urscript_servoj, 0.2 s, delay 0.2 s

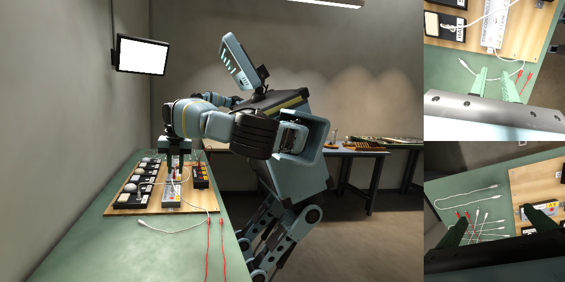R joints 51 104 -16 113 106 -94 18, 354 -507 219, 0 0 -100, 0 100 0, 110. L joints 127 50 -93 110 -77 85 -33, 472 204 178, 0 -15 -99, -100 6 -1, 27. Torso joints 417. Base. Camera 454 924 443, -15 -97 -21, -99 14 5
servoj([0.8921, 1.8202, -0.2824, 1.9737, 1.8478, -1.6399, 0.3218]) # right
rq_move(0) # right
servoj([2.2139, 0.8710, -1.6205, 1.9194, -1.3382, 1.4901, -0.5837]) # left
rq_move(192) # left
set_torso([0.417])
set_base([0.000, 0.000, 0.0000])

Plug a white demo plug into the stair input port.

servoj([0.8912, 1.8203, -0.2818, 1.9740, 1.8472, -1.6403, 0.3221]) # right
servoj([2.0984, 1.1045, -1.5608, 1.9203, -1.3102, 1.2253, -0.4913]) # left
